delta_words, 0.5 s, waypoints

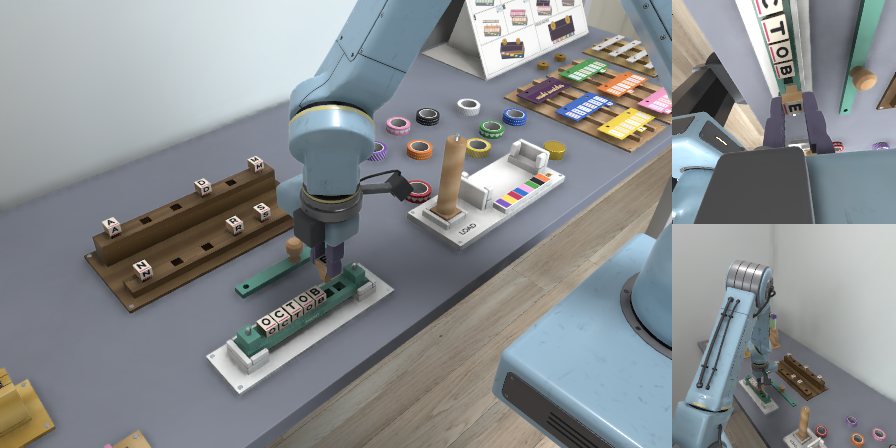R -1 492 531, 0 100 1, -66 0 75, 19. Camera 575, 1 63 78, 100 -1 0

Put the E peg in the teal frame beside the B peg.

R right 3 down 14 near 4 close 19
